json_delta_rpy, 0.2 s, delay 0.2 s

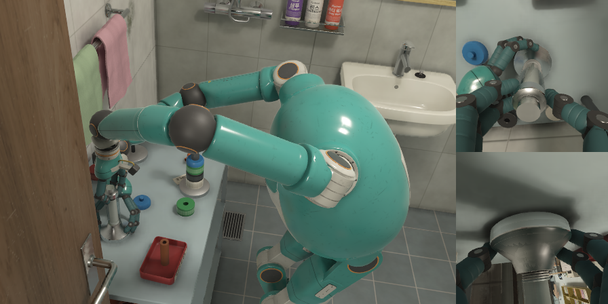R 585 66 780, -2 71 -70, -99 6 8, 73, tips 0 -49 145, 12 47 146, -12 36 146. L 586 67 909, 4 -4 -100, 36 93 -3, 26, tips 0 21 144, 12 -22 145, -12 -22 146. Base. Camera 361 991 1766, -7 -79 -60, -100 4 6

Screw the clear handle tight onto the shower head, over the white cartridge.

{"right": {"grip": 0.46}, "left": {"position": {"x": 0.4, "y": -0.6, "z": 0.3}, "rotation": {"roll": 1.3, "pitch": -0.8, "yaw": -23.4}, "grip": 0.09}}
